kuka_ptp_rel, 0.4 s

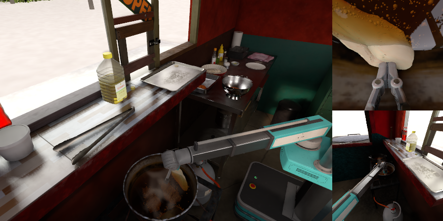R joints -51 193 193 -22 -110 127, 608 575 761, 6 -49 -87, 99 16 -3, 0. Torso joints 430. Camera 271 1164 1628, 47 -67 -57, -82 -57 0

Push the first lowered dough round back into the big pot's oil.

SET_torso({t1 1.0})
